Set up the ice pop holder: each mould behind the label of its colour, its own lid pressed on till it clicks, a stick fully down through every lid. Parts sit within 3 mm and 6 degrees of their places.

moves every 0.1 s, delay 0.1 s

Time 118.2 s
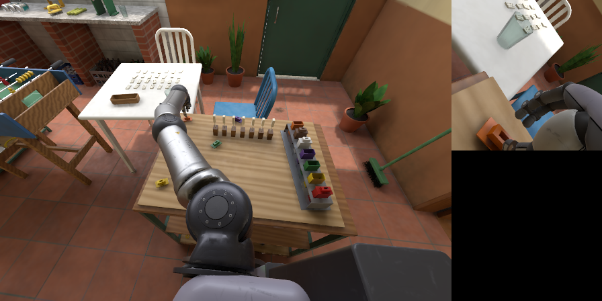C552 R447645424500600500491500600025t512521604i520558605m505559605r492534555e462583329 E415552

hold
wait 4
R501498498
hold
hold
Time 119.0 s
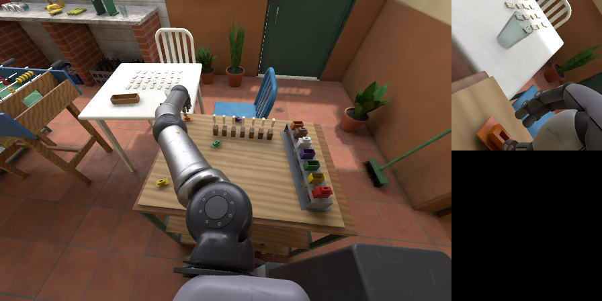C552 R447645424500600500491500600025t512521604i520558605m505559605r492534555e462583329 E415552

hold
hold
R501507499
R501514498
R502519498
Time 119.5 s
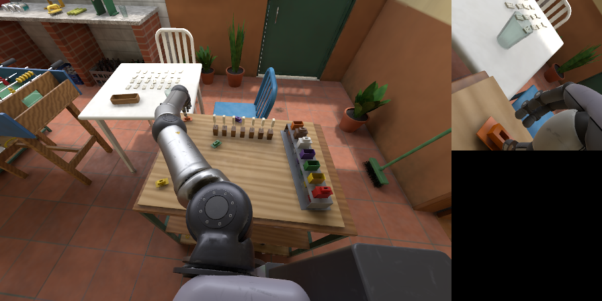C552 R447646424500600500491500600025t512521604i520558605m505559605r492534555e462584329 E415552

R501518498t500503500i500496500m500496500
R501513498i500495500m500495500
R500508499t500503501i500495500m500495500
R500504499500500500500t500503501i500494500m500495500
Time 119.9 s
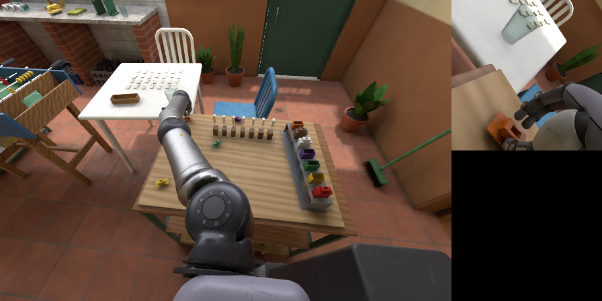C552 R448652424500600500491500600019t513523604i520554605m505555605r492534555e465588330 E415552

Rt500504500i500494500m500495500
Rt500505500i500494500m500495500
Rm500495500
Rt500504499m500499499
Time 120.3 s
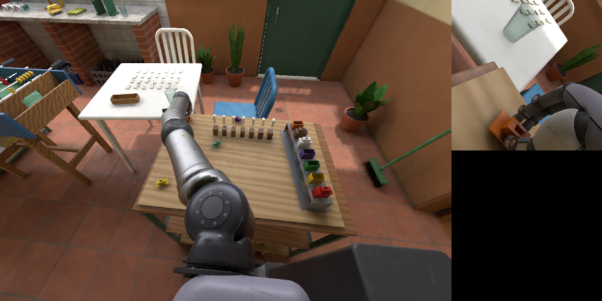C552 R448653424500600500491500600011t512525605i520549606m505550606r492534555e466589330 E415552

R501497498t501511497i499495498m500497498r500500499
R504488498t502517494i498492497m500494497r500500497
R509476497t502518493i498491496m500492496
R523465493501501500500t502518493i498490496m499491496r500500498e476467491
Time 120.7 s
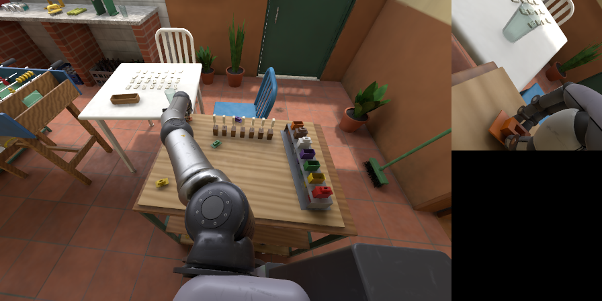C552 R448651424500600500491500600009t512527605i520548606m506549605r492534553e463586330 E415552

R538460489502503500500t502518494r500500498e474459487
R551460485504505500500r500500498
R559463483506507500500r500500498
R564468481508508499500e491455490
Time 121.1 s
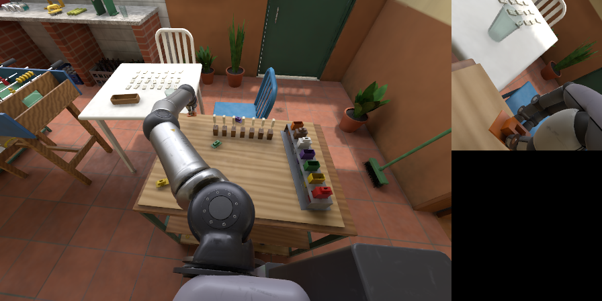C552 R459640422500600503494497600009t512527604i520548606m505549605r492534551e456572326 E415552

R567472480509509498500r500501498e494463490
R568475479511509498500e497472493
R569476479512509498500e497485495
R569478480512507498500r500501498
